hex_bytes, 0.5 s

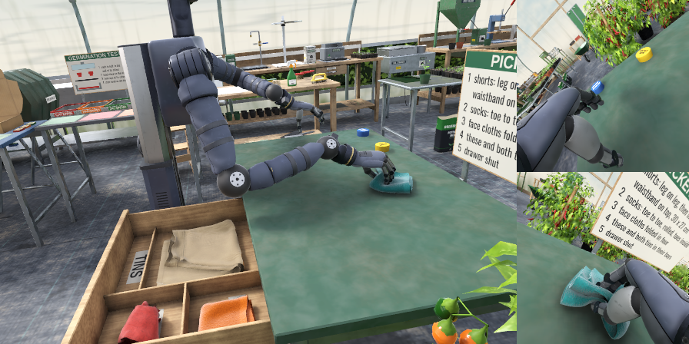R 364 472 1008, 46 88 8, 88 -44 -18, 8, tips 17 32 125, 26 53 126, 4 56 126, -13 51 122, -28 49 109. L 198 409 1476, 26 97 3, -96 26 -13, 88, tips 15 5 124, 21 -98 126, 4 -99 126, -13 -99 122, -27 -99 105. Base. Camera 1317, -3 38 92, 100 9 0

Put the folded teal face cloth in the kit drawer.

80B87E67F7857DD826FEC7E775586580C85583080382981D7FC811804800800800800800800800800800144800800800800800800800800800800800800800800800800800800
